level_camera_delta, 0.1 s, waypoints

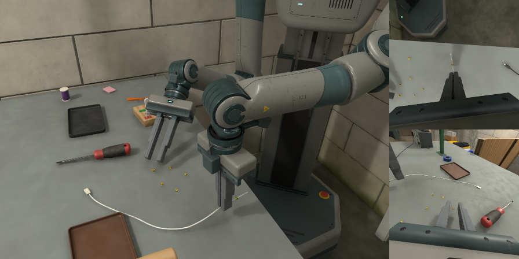R -100 542 667, -28 60 -75, -94 0 35, 25. L 73 536 499, 6 100 4, 56 0 -83, 3. Camera 583, 1 56 83, 100 -1 0

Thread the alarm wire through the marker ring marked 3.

R500500501 L500500500500500500503
